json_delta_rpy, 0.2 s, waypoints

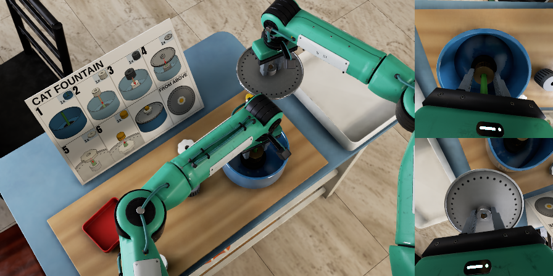R 740 -335 969, -1 0 -100, 1 100 0, 33. L 578 -207 872, 0 0 -100, 0 100 0, 46. Base. Camera 167 135 2045, 39 -19 -90, -44 -90 0

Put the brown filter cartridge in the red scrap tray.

{"right": {"position": {"x": -0.1, "y": 0.1, "z": 0.7}, "grip": 0.01}, "left": {"position": {"x": -0.2, "y": 0.7, "z": 26.8}, "rotation": {"roll": 0.0, "pitch": 0.1, "yaw": 0.0}, "grip": 0.33}, "base": {"forward": 0.2, "left": 0.0, "turn_left": 0.0}}
